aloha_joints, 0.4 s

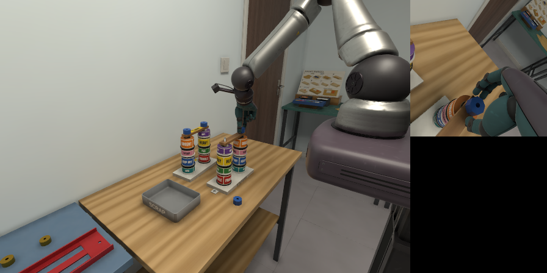R joints 48 45 52 120 86 -64 -45, 460 -131 1012, 0 1 -100, 33 -95 -1, 39, tips 15 20 124, 23 74 126, 6 74 125, -10 40 66, -21 39 60. Torso joints 816. Base. Camera 61 599 1283, 59 -73 -35, -78 -63 0
[0.835, 0.790, 0.902, 2.096, 1.509, -1.111, -0.779, 0.40, 0.015, 0.020, 0.124, 0.023, 0.074, 0.126, 0.006, 0.074, 0.125, -0.010, 0.040, 0.066, -0.021, 0.039, 0.060, 0.816, 0.000, 0.000, 0.000]

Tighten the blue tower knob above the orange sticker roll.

[1.162, 0.722, 0.903, 2.232, 0.942, -0.459, -1.301, 0.40, 0.015, 0.020, 0.124, 0.023, 0.073, 0.126, 0.006, 0.074, 0.125, -0.010, 0.040, 0.066, -0.021, 0.039, 0.060, 0.816, 0.000, 0.000, 0.000]
